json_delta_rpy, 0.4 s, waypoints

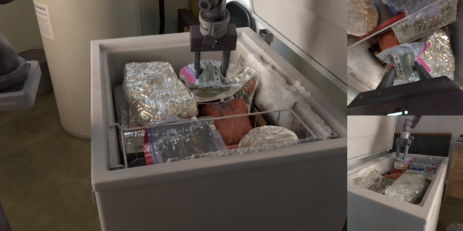R 595 170 861, 8 32 -95, -98 19 -2, 59. Camera 335 -671 1292, 15 82 -55, 98 -19 -2

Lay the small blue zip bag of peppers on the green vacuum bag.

{"arm": {"position": {"x": 26.4, "y": 103.7, "z": -1.3}, "rotation": {"roll": 1.4, "pitch": -1.0, "yaw": -7.8}, "grip": 0.53}}
